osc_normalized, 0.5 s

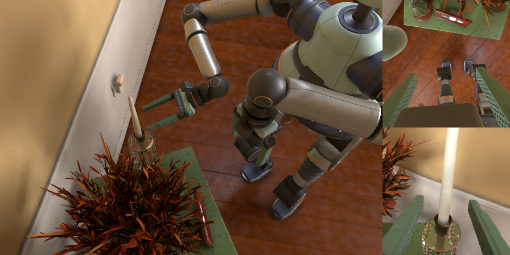R 560 -219 989, 88 -31 -35, -34 -94 -1, 60. L 465 92 1193, 0 0 -100, 0 -100 0, 80. Camera 789 319 1934, -29 -40 -87, -82 57 1

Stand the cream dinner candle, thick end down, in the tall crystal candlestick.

[-0.303, 0.108, 0.097, 0.000, 0.000, 0.000, -0.51, 0.000, 0.000, 0.000, 0.000, 0.000, 0.000, -1.00]
